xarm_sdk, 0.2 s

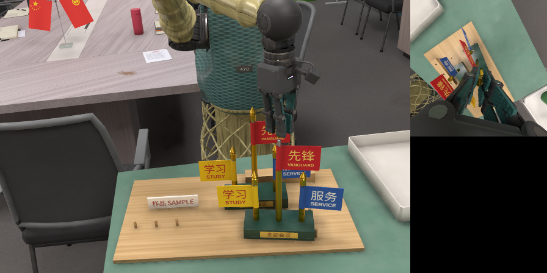R 890 68 314, 0 0 -100, 71 -71 0, 11. Base. Camera 1744 -5 765, -87 -9 -48, -6 99 -8
arm.set_servo_cartesian([890.0, 68.3, 314.3, 179.8, 0.0, 45.1])
arm.set_gripper_position(83)
base.move(0.0, 0.0, 0.0)

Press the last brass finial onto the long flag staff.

arm.set_servo_cartesian([890.2, 69.6, 312.0, 179.8, -0.1, 45.1])
arm.set_gripper_position(0)
base.move(0.1, 0.0, 0.0)
